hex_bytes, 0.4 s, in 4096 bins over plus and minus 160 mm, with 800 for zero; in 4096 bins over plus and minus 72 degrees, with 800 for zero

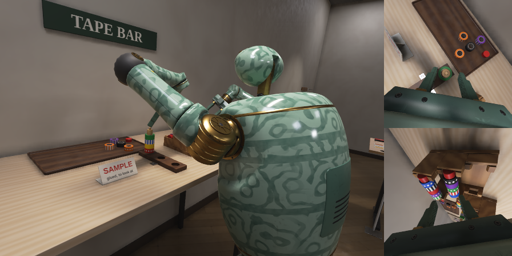R 122 189 1251, -70 68 -20, 66 53 -53, 52. L -160 192 880, -50 86 -4, -6 1 100, 50. Base. Camera 345, 2 22 97, 100 -8 0

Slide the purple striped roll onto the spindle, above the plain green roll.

80080080080080080086FADFA97A7C7807EE8EA8B7800800800
